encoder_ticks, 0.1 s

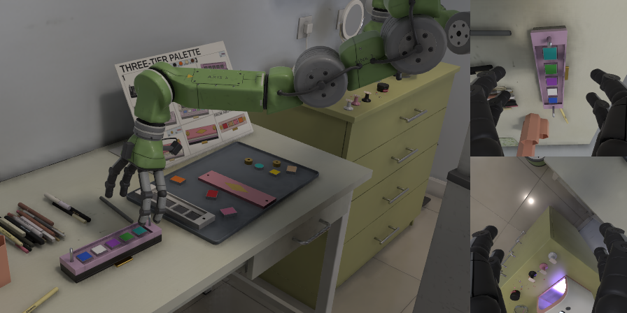R joints 10 -36 90 54 127 139 63, 436 -259 243, 0 0 -100, 60 80 0, 126, tips 18 -74 147, 18 74 147, -18 74 147, -18 -74 147. L joints 46 -16 65 38 17 -93 -13, 363 555 100, -1 25 -97, -100 -6 0, 110, tips 18 62 147, 18 -64 147, -18 -63 147, -18 63 147. Torso joints 801. Base. Camera -503 1012 695, 69 -57 -44, -61 -79 6
2162,1639,3077,2664,3489,3634,2770,126,18,-74,147,18,74,147,-18,74,147,-18,-74,147,2570,1870,2791,2479,2240,991,1897,110,18,62,147,18,-64,147,-18,-63,147,-18,63,147,801,0,0,2048

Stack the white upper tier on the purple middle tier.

2162,1640,3076,2664,3489,3634,2770,126,18,-74,147,18,74,147,-18,74,147,-18,-74,147,2565,1838,2815,2502,2274,972,1808,96,18,56,146,18,-54,146,-18,-52,146,-18,53,146,800,0,0,2048
